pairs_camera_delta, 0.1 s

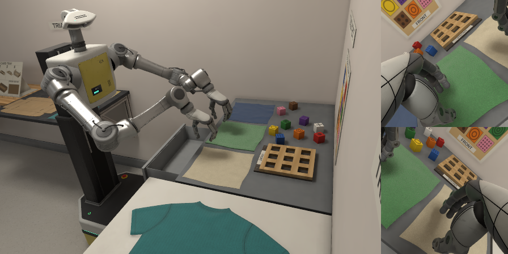R 67 41 1304, 11 87 47, 95 5 -30, 48, tips 13 19 134, 25 83 135, 6 82 135, -11 84 131. L 152 -48 1451, 12 88 47, -84 -17 52, 39, tips 14 -23 134, 25 -78 135, 6 -78 135, -11 -79 131. Base. Camera 1528, -11 -88 -47

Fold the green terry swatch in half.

R: position x=+4 y=+0 z=+4 rotation rx=-0.2 ry=-0.1 rz=+0.2 grip=+1 thumb thumb_x=+0 thumb_y=+0 thumb_z=+0 index index_x=+0 index_y=+0 index_z=+0 middle middle_x=+0 middle_y=-1 middle_z=+0 ring ring_x=+0 ring_y=+0 ring_z=+0 | L: position x=+5 y=+1 z=+4 rotation rx=-0.2 ry=-0.2 rz=+0.3 thumb thumb_x=+0 thumb_y=+0 thumb_z=-1 index index_x=+1 index_y=+0 index_z=-1 ring ring_x=+0 ring_y=-1 ring_z=+1 | base forward=+28 left=+39 turn_left=-0.3
